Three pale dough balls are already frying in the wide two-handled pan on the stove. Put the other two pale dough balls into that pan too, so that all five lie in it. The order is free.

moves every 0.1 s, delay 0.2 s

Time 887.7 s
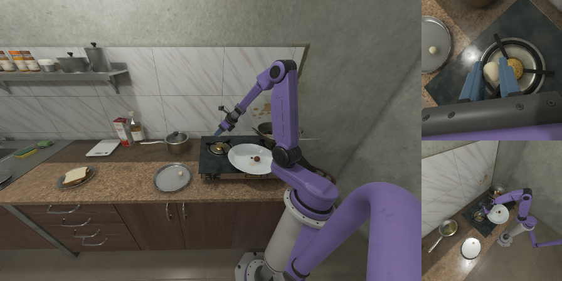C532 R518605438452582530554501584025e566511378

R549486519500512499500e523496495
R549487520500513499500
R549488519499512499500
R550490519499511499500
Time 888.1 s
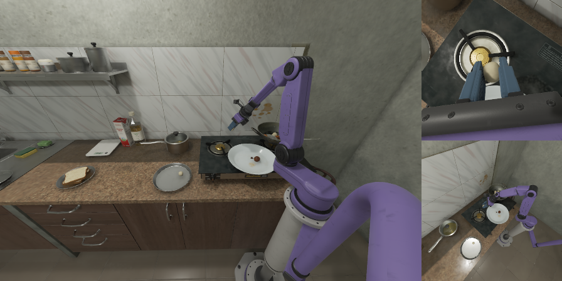C532 R540598446459583538569501572025e576508374

R550491519500512499500
R550492520500512499500
R551494520500511499500
R551497519500510499500
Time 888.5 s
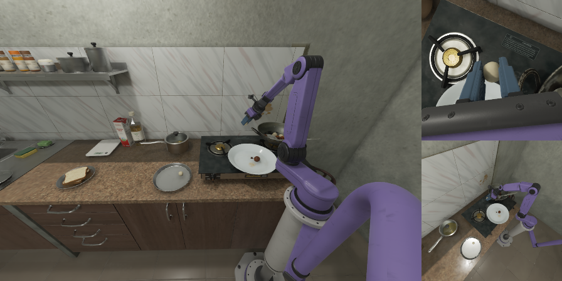C532 R562593455467584544581501559025e583508374

R551499519500510499500
R551503519499509500500
R549506518499508500500
R547510518500508499500
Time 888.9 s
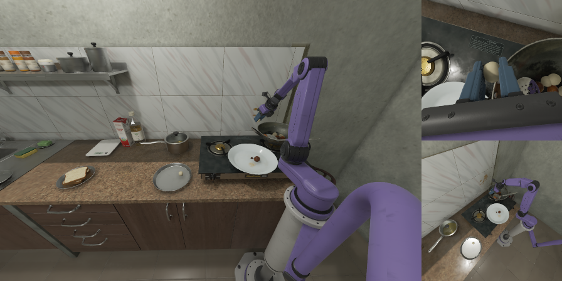C532 R585592464475584548589500545025e590509379

R543515516500506499500
R535518513
R526517509501501500500
R516514506
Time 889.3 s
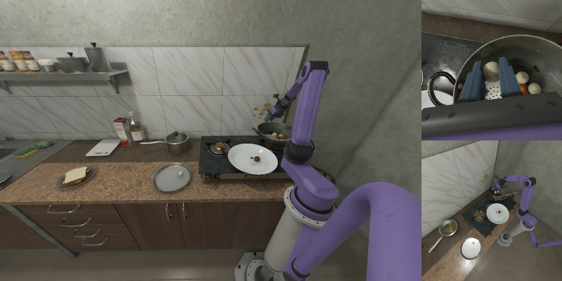C532 R605598471480585549593501536025e599512388

R510510504
R504505502
R501502500
hold
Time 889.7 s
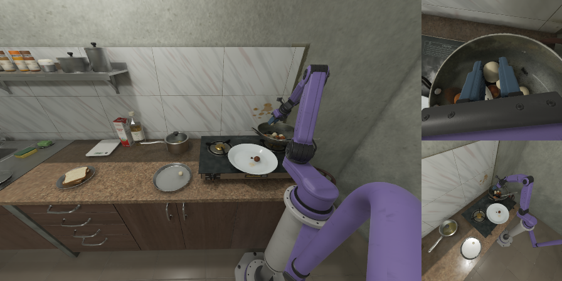C532 R612604474480585550593500536025e605515394

hold
R500505500
R500511500
R501519500
R501525500
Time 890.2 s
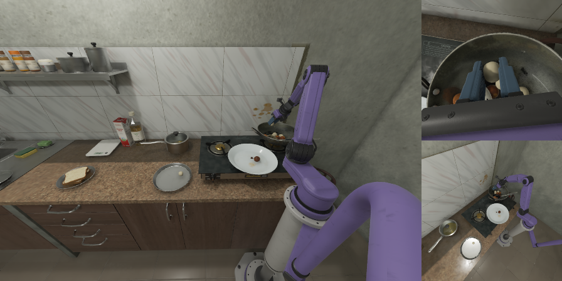C532 R612605474481585550593500536025e605516394

R500525501
R500523501
R500519501
R499514501
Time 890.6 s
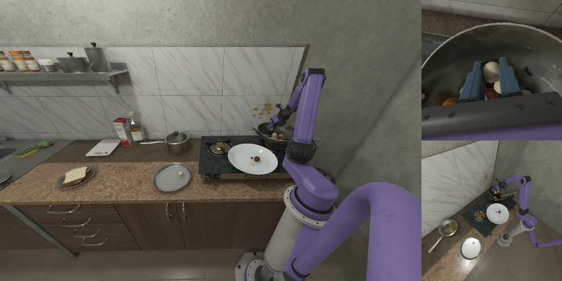C532 R612614474481585550593500536025e607519400

R499509501
R500505501
R500502501
hold
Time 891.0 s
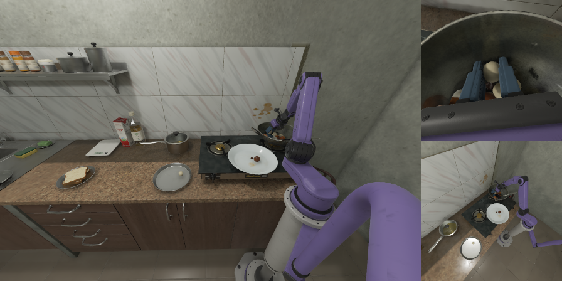C532 R612621474481585550593500536025e608523403

hold
R500500500500500500512
hold
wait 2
R500499499
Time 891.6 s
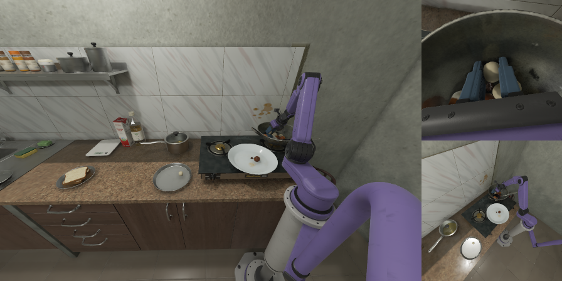C532 R612622475481585550593500536025e608523404

R500493499
R500485498
R497473495
R491464491
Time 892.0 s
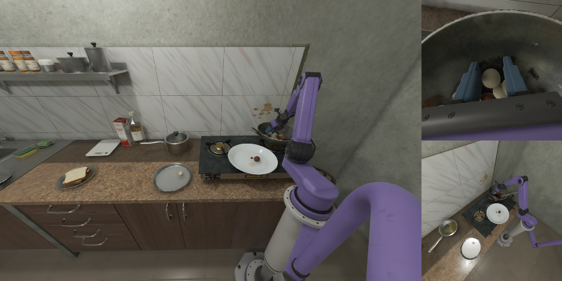C532 R612620474481585550593500536037e608522403

R483461486
R473461483
R464467480499497500500
R458475477499493499500
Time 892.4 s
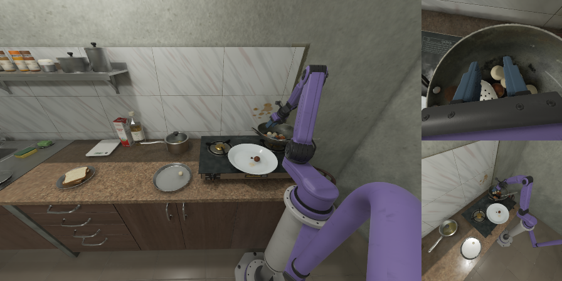C532 R608606470481584550593500536037e603515392

R454483476500490500500
R452490477500489500500
R450495477499489500500
R449498477499489500500
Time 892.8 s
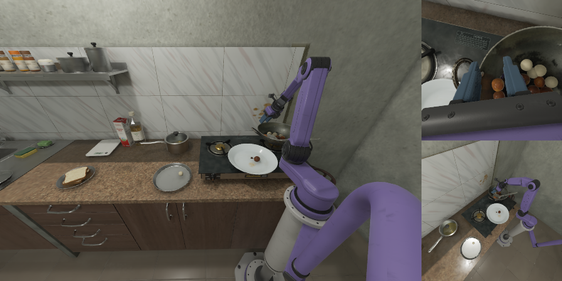C532 R590594461477585548590500544037e592509378

R449501477500488500500
R449504477500487500503e489498489
R450507477499487500500e490499493
R451509478499487500500
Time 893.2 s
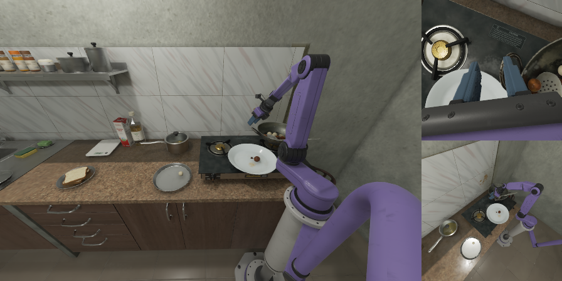C532 R567593450470585543581499559037e584507369

R450510478500486500500
R450511478500486500500
R450513478499486500500
R451514478499486500500
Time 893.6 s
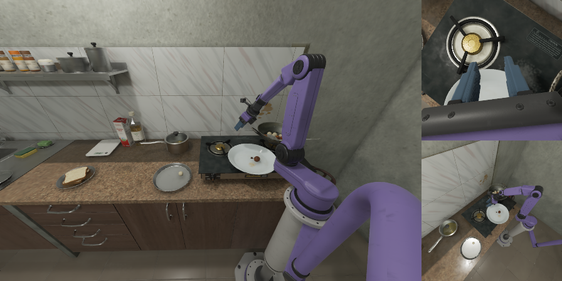C532 R545597440462586535567499574040e579507367

R452515479500486500500
R452516479500487500503
R452517479500487500500
R453518479500487500504
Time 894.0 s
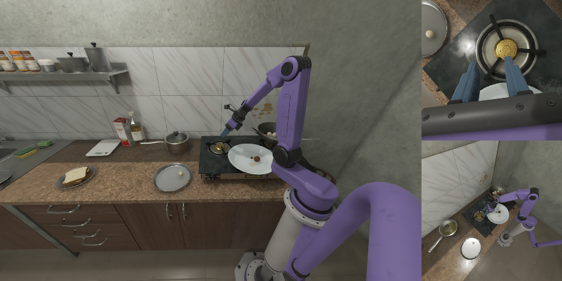C532 R523603430456586526549499587040e570508371

R453519479499487500500
R453520479499487500505
R454521480500488500500
R455522481500489500500
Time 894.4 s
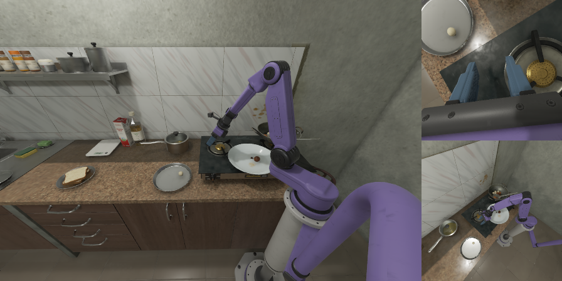C532 R502611420453587516531500595044e557512375

R456524481500489500500
R456525481500490500500
R458527482500491500500
R462527484500492500500
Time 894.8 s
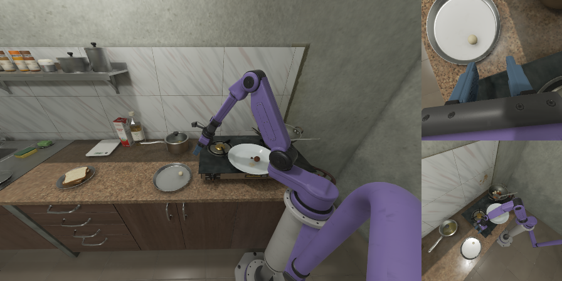C532 R482622411451587507513500599045e541520379

R469525488
R477522491500499501500
R486517495
R493512498
